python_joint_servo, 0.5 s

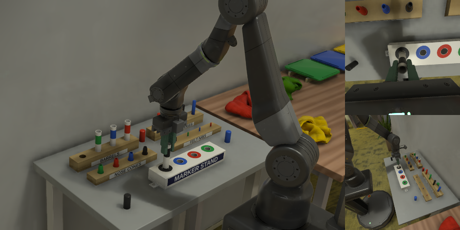R joints -16 34 104 0 42 16, 465 48 114, 0 -1 -100, 1 -100 1, 20. Torso joints 492. Base. Camera -517 1135 960, 60 -67 -44, -72 -69 8
arm.servo_j([-0.280, 0.589, 1.817, -0.007, 0.736, 0.278])
arm.gripper.move(0.020)
torso.move(0.492)
base.move(0.000, 0.000, 0.000)

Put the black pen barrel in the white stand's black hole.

arm.servo_j([-0.277, 0.641, 1.829, 0.000, 0.668, 0.269])
arm.gripper.move(0.034)
